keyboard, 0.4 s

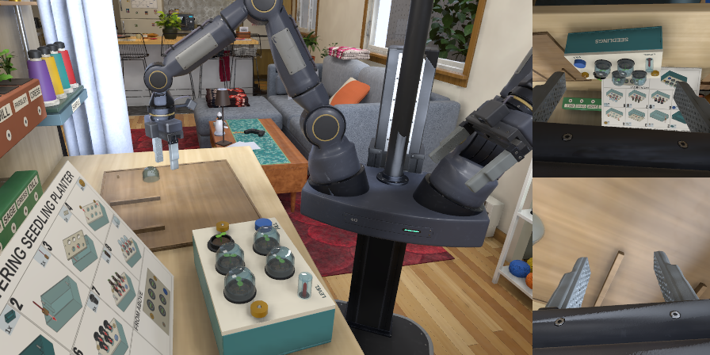R -263 389 962, 0 100 -1, 72 -1 -69, 64. L 319 240 586, -68 73 -5, 8 0 -100, 110. Base. Camera 1364, 1 41 91, 100 -2 0

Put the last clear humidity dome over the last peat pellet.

R> a64 f13 w84 e4
